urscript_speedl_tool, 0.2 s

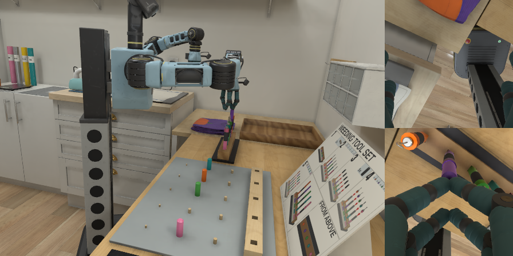R 187 266 1237, 2 100 1, 34 0 -94, 0, tips 19 -6 130, 19 7 131, -19 6 131, -19 -6 131. L 15 168 1496, 0 100 0, 21 0 -98, 112, tips 19 66 131, 19 -66 131, -19 -66 131, -19 66 131. Base. Camera 466, 2 29 96, 100 -6 0

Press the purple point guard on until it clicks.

speedl(in_tool([0.006, 0.002, -0.015, 0.00, 0.00, 0.00]), a=5) # right
rq_move(246) # right
set_thumb([0.000, -0.066, 0.014]) # right
set_index([0.000, 0.075, 0.019]) # right
set_middle([0.000, 0.070, 0.015]) # right
set_ring([0.000, -0.071, 0.017]) # right
speedl(in_tool([0.003, 0.000, 0.001, 0.00, 0.00, 0.00]), a=5) # left
rq_move(0) # left
set_thumb([0.000, 0.000, 0.000]) # left
set_index([0.000, 0.000, 0.000]) # left
set_middle([0.000, 0.000, 0.000]) # left
set_ring([0.000, 0.000, 0.000]) # left
set_base([0.000, 0.000, 0.00])
